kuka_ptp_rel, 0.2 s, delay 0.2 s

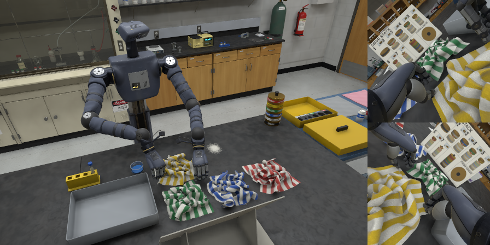R joints 67 23 -79 73 -135 55 -137, 672 -76 49, 1 0 -100, 97 25 1, 0, tips 14 46 122, 23 52 126, 3 49 125, -12 51 122, -28 53 109. L joints 47 11 -38 56 34 -41 0, 742 95 20, 23 -10 -97, -89 38 -25, 21, tips 15 -29 124, 21 -64 125, 4 -65 125, -13 -65 122, -28 -68 110. Torso joints 787. Base. Camera 1549 -281 899, -79 31 -52, 40 92 -5

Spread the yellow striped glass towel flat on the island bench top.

R: PTP_REL {A1 0.16, A2 -0.16, A3 0.03, A4 -0.22, A5 0.16, A6 0.06, A7 -0.14}
R: SET_ring({ring_x 0.0, ring_y 0.9, ring_z 0.0})
R: SET_little({little_x -0.1, little_y 0.9, little_z 0.0})
L: PTP_REL {A1 0.07, A2 0.05, A3 0.02, A4 0.08, A5 0.05, A6 -0.12, A7 -0.01}
L: GRIP(29.3)
L: SET_thumb({thumb_x 0.2, thumb_y 6.7, thumb_z 0.3})
L: SET_index({index_x 0.0, index_y -6.6, index_z -0.2})
L: SET_middle({middle_x 0.0, middle_y -5.5, middle_z 0.2})
L: SET_ring({ring_x 0.0, ring_y -5.0, ring_z 0.0})
L: SET_little({little_x -0.1, little_y -5.1, little_z 0.0})
